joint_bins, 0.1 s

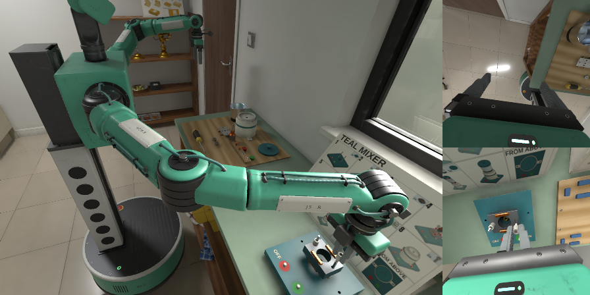R joints 91 69 -90 47 90 -90 -22, 572 -773 135, 0 0 -100, 1 -100 0, 13. L joints 133 65 -120 94 108 -98 27, 553 457 313, 0 0 -100, 0 -100 0, 110. Torso joints 603. Base. Camera 183 -943 647, 30 77 -57, 94 -35 3

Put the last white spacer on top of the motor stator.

127 128 128 128 128 129 128 22 128 128 128 128 128 128 128 255 128 128 128 128
